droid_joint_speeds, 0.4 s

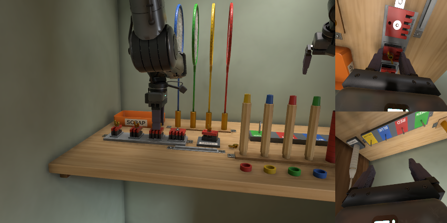R joints -2 19 0 123 -70 -79 88, 461 -255 268, 57 -8 -82, 16 99 2, 94. L joints 8 -5 1 79 58 -84 32, 440 281 61, 0 0 -100, -100 0 0, 46. Torso joints 534. Base. Camera -450 80 318, 96 18 -22, 19 -98 1

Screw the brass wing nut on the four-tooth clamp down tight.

[0.00, 0.00, 0.00, 0.00, 0.00, 0.00, 0.00, 0.00, 0.01, 0.01, 0.03, -0.01, -0.02, 0.00, -0.01, 0.94, 0.000, 0.000, 0.000, 0.000]
